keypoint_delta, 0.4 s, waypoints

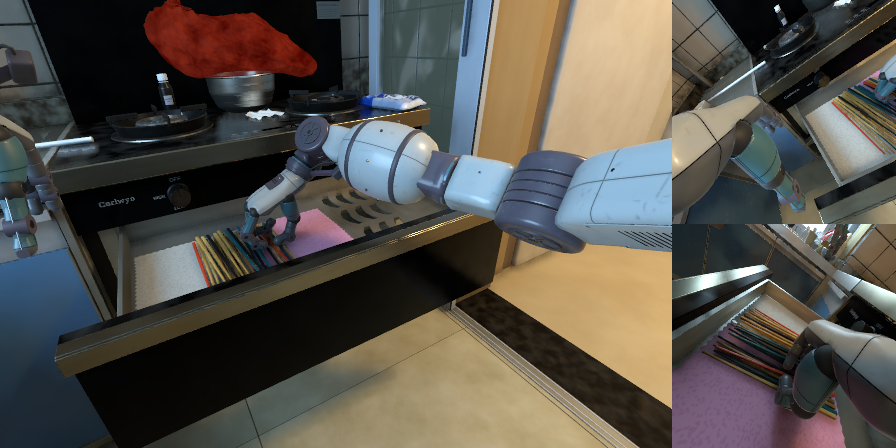R -163 398 654, -12 99 -5, -89 -13 -44, 3, tips 24 42 132, 27 76 135, 8 54 93. L -408 193 411, 0 100 0, 48 0 -88, 119, tips 21 13 152, 30 -130 154, 6 -130 154. Camera 403, -2 47 88, 100 5 0

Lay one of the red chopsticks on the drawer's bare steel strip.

R500502500496499498504500502t500503502i500494500m500500501 L500501501499499500499500500
